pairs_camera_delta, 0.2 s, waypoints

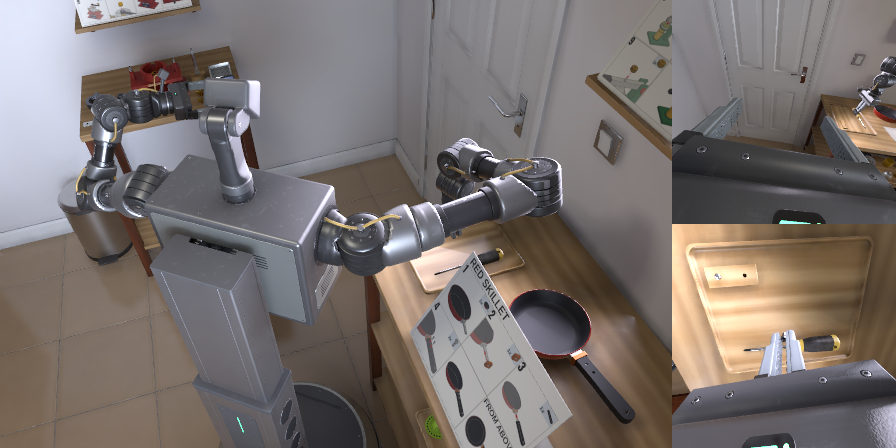R 330 23 1627, 16 60 78, 88 -44 16, 8. L -344 -361 1675, 93 -19 31, 35 73 -59, 110. Base. Camera 2162, -7 -70 -71

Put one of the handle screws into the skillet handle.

R: position x=+39 y=+23 z=-35 rotation rx=+2.0 ry=+3.1 rz=-2.4 grip=-8 | L: position x=-1 y=+0 z=+0 | base forward=+0 left=+0 turn_left=+0.0
